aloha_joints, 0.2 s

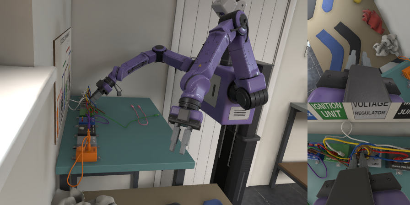R joints 114 61 50 99 -102 -37 51, 649 -318 891, 69 13 -71, 19 -98 0, 10. L joints 162 -14 -27 124 16 -21 28, 466 445 993, 34 42 -84, 77 -64 -1, 20. Torso joints 685. Base. Camera 777 1058 1349, -32 -90 -31, -95 30 11
[2.833, -0.253, -0.475, 2.156, 0.279, -0.363, 0.493, 0.22, 1.995, 1.071, 0.872, 1.733, -1.774, -0.638, 0.894, 0.11, 0.685, 0.000, 0.000, 0.000]

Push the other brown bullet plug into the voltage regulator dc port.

[2.833, -0.253, -0.475, 2.156, 0.279, -0.363, 0.493, 0.22, 2.003, 1.080, 0.871, 1.793, -1.897, -0.728, 1.132, 0.00, 0.685, 0.000, 0.000, 0.000]
